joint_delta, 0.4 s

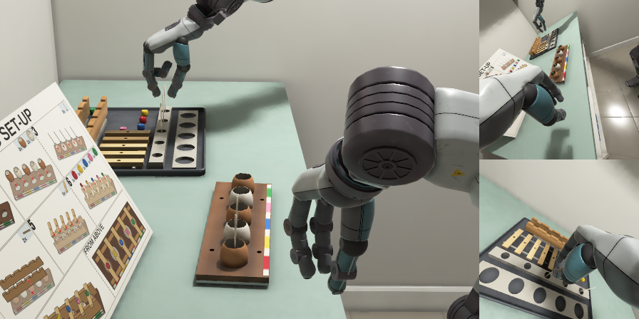R joints 83 72 -90 103 43 -51 65, 699 -472 130, 7 -1 -100, 96 -26 7, 4, tips 21 41 153, 24 75 155, 9 55 92. L joints 48 54 -32 92 95 -82 -60, 637 349 140, -1 0 -100, -15 99 0, 20, tips 21 -38 153, 30 -78 155, 6 -78 154. Torso joints 554. Base. Camera 923 974 559, -25 -89 -38, -96 26 2

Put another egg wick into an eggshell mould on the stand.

R491506496478500528489499t500501500i500499500m500500500 L501500500500500500500501t500500500i500500500m500500500 B500500500
